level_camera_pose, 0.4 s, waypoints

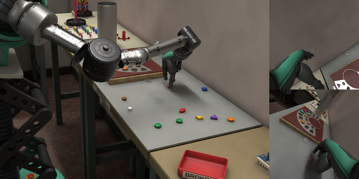R 140 532 1228, 0 100 3, -29 -3 96, 20, tips 15 23 124, 15 72 125, 6 43 74, -10 40 66, -21 39 59. L 19 192 1538, 0 100 0, -92 0 -39, 96, tips 15 12 123, 21 -106 124, 4 -106 125, -13 -107 122, -28 -104 102. Base. Camera 563, 1 42 91, 100 -3 0
R535633557500600503471497596020t500500500i500500500m500500500r500500500l500500500 L505548635500600500408500461096t500500500i500500500m500500500r500500500l500500500 B500500500

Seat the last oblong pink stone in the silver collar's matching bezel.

R535633557500600502471498596020t500499500m500500499 L505548634
